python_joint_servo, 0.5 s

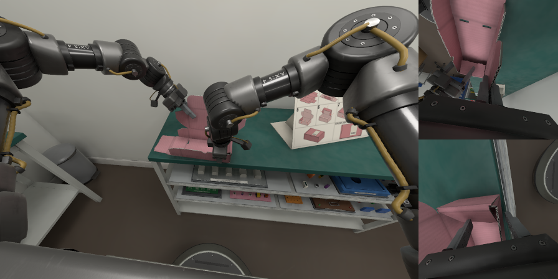R joints 114 -4 -112 107 -68 -2 111, 497 3 42, 34 -1 -94, -94 2 -34, 72. L joints 118 30 -126 88 -26 43 76, 598 126 143, -3 -64 -77, 100 -6 1, 2. Torso joints 586. Base. Head 6 46. Camera 130 9 484, 70 7 -71, 11 -99 0
right.servo_j([1.987, -0.075, -1.955, 1.865, -1.187, -0.035, 1.934])
right.gripper.move(0.072)
left.servo_j([2.058, 0.532, -2.200, 1.537, -0.460, 0.748, 1.326])
left.gripper.move(0.002)
torso.move(0.586)
base.move(0.000, 0.000, 0.000)
head.move(0.107, 0.796)

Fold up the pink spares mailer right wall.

right.servo_j([2.009, -0.041, -2.006, 1.924, -1.135, -0.029, 1.564])
right.gripper.move(0.083)
left.servo_j([2.050, 0.528, -2.205, 1.530, -0.461, 0.756, 1.321])
left.gripper.move(0.000)
base.move(0.000, 0.000, 0.001)
